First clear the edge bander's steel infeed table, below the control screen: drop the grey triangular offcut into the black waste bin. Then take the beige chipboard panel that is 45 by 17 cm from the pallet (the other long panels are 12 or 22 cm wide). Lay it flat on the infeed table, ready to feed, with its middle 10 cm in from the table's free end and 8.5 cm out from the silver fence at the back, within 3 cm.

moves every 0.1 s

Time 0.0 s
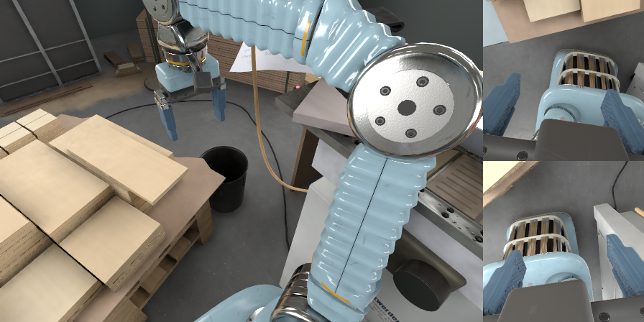C546 R477583348500600500582500557094e540535299 L394570290500600500582500557094e417535217

R500499499500500500460 L500499499
R496499501501500499460
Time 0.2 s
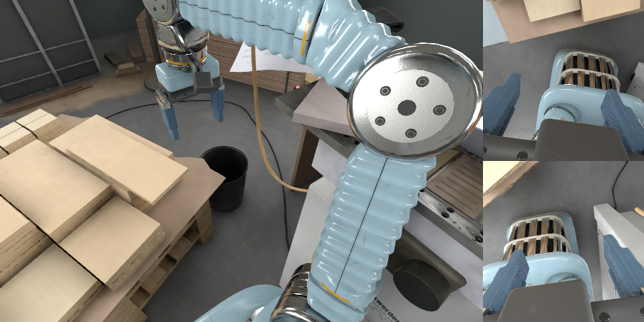C546 R477583348500600500582500557087e540535299 L394570290500600500582500557094e417535217

R490499505502500497460
R480498510503499494473
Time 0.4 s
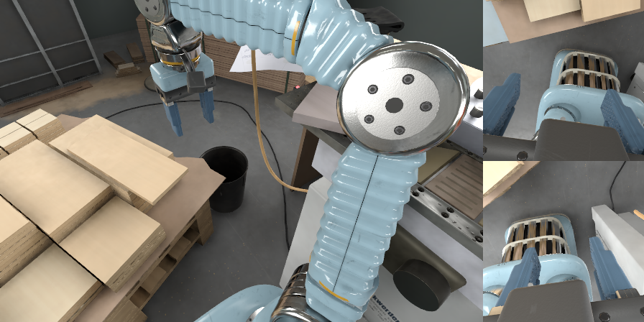C546 R475583349503600502582497557051e538535300 L394570290500600500582500557094e417535217

R470498515505499491500
R461498518507499488500
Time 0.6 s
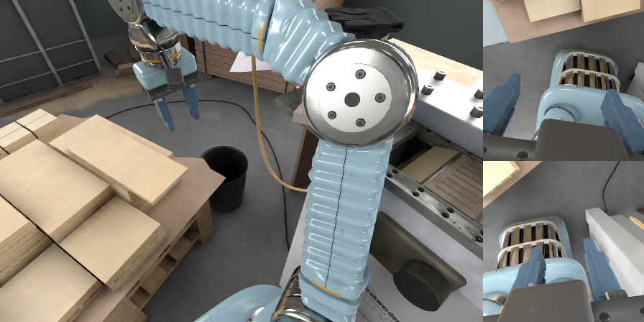C546 R468583353510599505581489557046e530536304 L394570290500600500582500557094e417535217

R456498520509499485500
R457496519511499483500 L501498499
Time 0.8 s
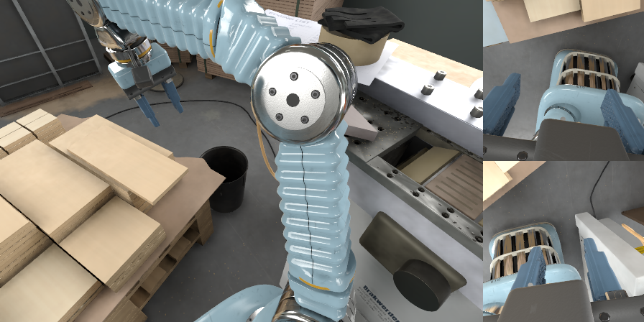C546 R461582356518598510580480557046e517538308 L394570290500600500582500557094e417535217

R461495516512499483500
R469493510512500483500
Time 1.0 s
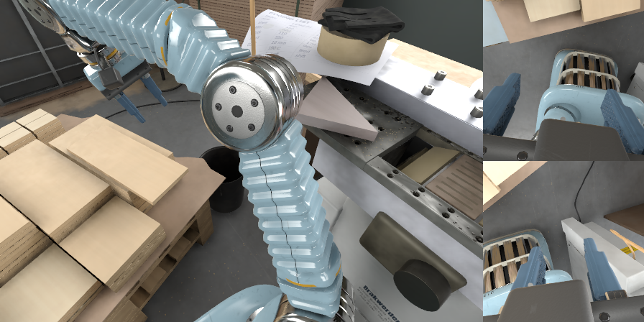C546 R451581360532593519575463555046e504543310 L394570290500600500582500557094e417535217

R477491504512501483500
R487488496512501483500
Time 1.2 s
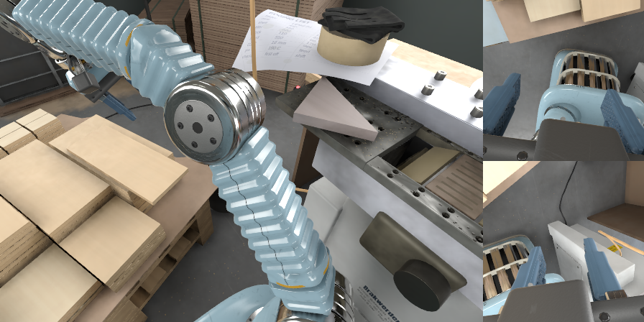C546 R447580360543587526570450551046e493547310 L394570290500600500582500557094e418535217

R498487489512501483500e471506477
R511484480511502482500e483494464
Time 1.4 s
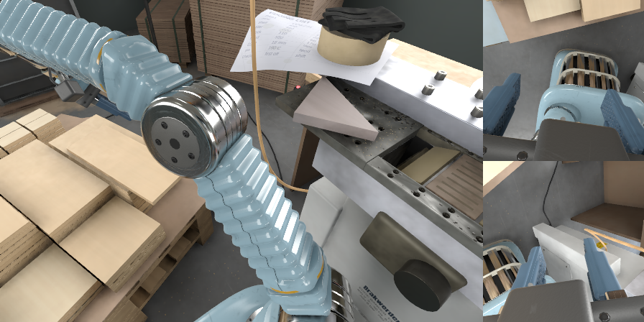C546 R447577358553578532564438546046e487549306 L394570290500600500582500557094e418535217

R524481470510503482500e496484455
R535480464508504484500e509479454
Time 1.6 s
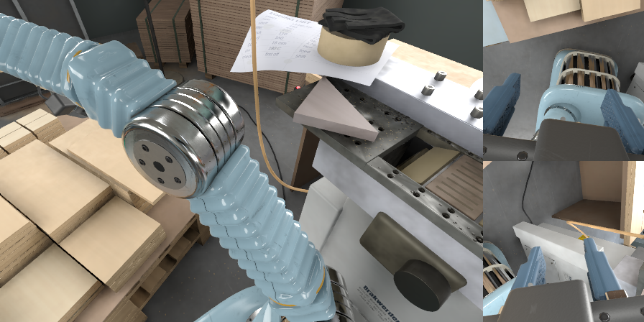C546 R452574351563569536557428540046e486546297 L394570290500600500582500557094e418535217

R542482461506505486500e517479453
R546483460505505486500e520481453
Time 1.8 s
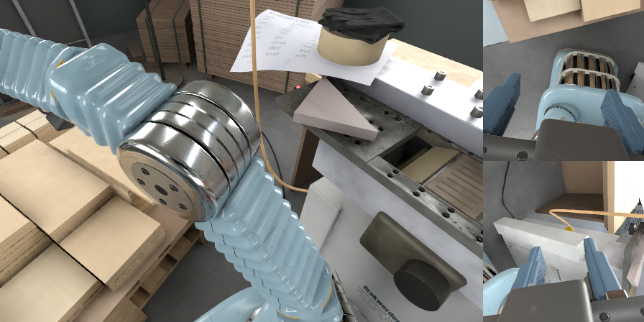C546 R461571343570561537551421535046e489541287 L394570290500600500582500557094e418535217

R547483461504505487500e521485452
R548484462504505487500e521488453
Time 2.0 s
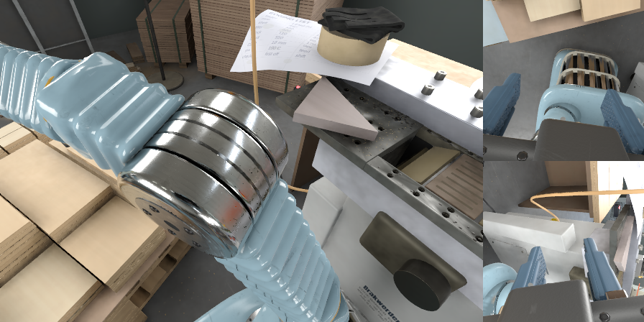C546 R470567336576553536544416531046e494537278 L394570290500600500582500557094e417535217

R550485463505505486500e522491452
R552487466506504484500e524494456
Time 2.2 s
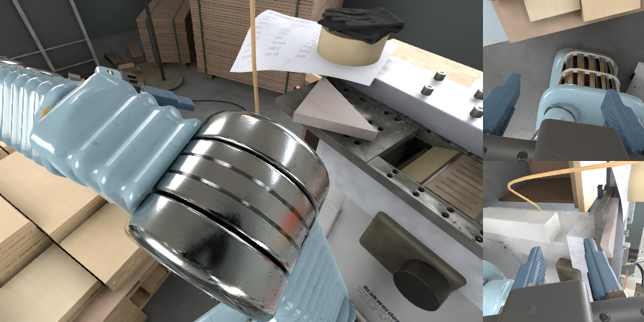C546 R480565329582544536536410526046e499535268 L394570290500600500582500557094e417535217

R554488470507503483500e527496460
R552491478509502483500e524499463
